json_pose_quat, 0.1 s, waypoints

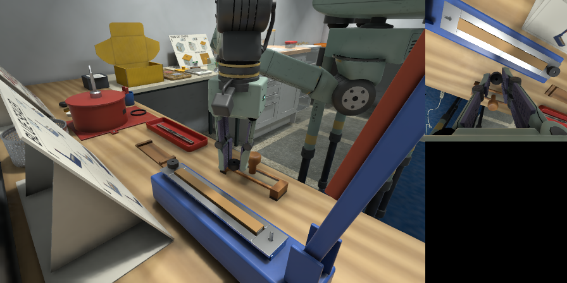R 710 9 937, -1 0 -100, 46 -89 0, 22. Base. Camera 979 268 1161, -57 -69 -46, -77 64 0
{"arm": {"position": [0.710, 0.009, 0.937], "rotation": [0.001, 0.971, 0.238, -0.004], "gripper": 0.022}, "base": [0.000, 0.000, 0.000]}

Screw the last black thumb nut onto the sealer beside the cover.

{"arm": {"position": [0.746, 0.097, 0.949], "rotation": [0.000, 0.918, 0.396, -0.001], "gripper": 0.019}}
